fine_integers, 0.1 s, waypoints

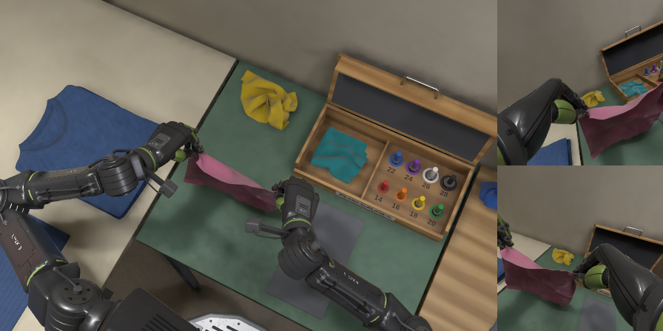R 450 5 1109, 19 49 -85, 97 3 23, 0, tips 13 45 124, 21 51 126, 4 52 126, -13 47 122, -27 49 109. L 454 204 1121, 30 -29 -91, -95 -3 -30, 0, tips 12 -42 125, 22 -49 125, 3 -51 126, -13 -47 122, -28 -49 109. Base. Camera 84 -174 2371, 29 19 -94, 45 -89 -4
45037,477,110863,-19171,-20925,-7522,0,1258,4524,12375,2145,5073,12580,429,5152,12558,-1273,4680,12173,-2722,4865,10874,45420,20393,112109,-21426,21828,-6590,0,1206,-4171,12457,2169,-4891,12523,324,-5101,12624,-1278,-4715,12178,-2807,-4883,10905,0,0,0

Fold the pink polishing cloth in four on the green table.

44658,318,111713,-18799,-21856,-7011,24,1961,7965,10487,1849,2763,11406,488,3995,11986,-1272,4751,12172,-2753,4935,10915,44722,20883,111699,-21445,21979,-6684,0,1962,-7925,10394,1826,-2730,11451,486,-3962,11995,-1277,-4735,12170,-2792,-4965,10902,-1,-4,-1
